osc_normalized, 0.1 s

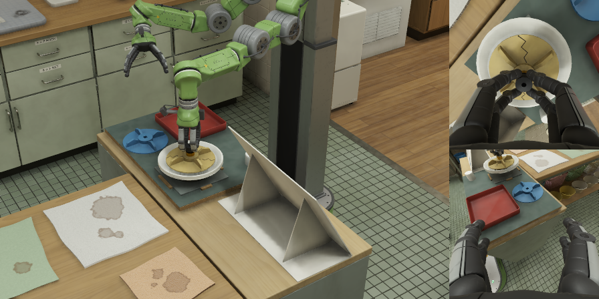R 516 -146 155, 36 72 -59, 88 -48 -5, 126, tips 18 -74 147, 18 74 147, -18 74 147, -18 -74 147. L 633 353 129, 0 0 -100, -68 -73 0, 7, tips 18 11 147, 18 -12 147, -18 -11 147, -18 12 147. Base. Camera 1586 1968 1353, -47 -69 -55, -83 56 0

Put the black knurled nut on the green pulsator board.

[0.000, 0.000, 0.000, 0.000, 0.000, 0.000, -1.00, 0.000, 0.000, 0.000, 0.000, 0.000, 0.000, 0.000, 0.000, 0.000, 0.000, 0.000, 0.000, 0.002, -0.002, -0.004, 0.002, 0.001, 0.351, 0.92, 0.000, 0.000, 0.000, 0.000, 0.000, 0.000, 0.000, 0.000, 0.000, 0.000, 0.000, 0.000, 0.000, 0.000, 0.000]
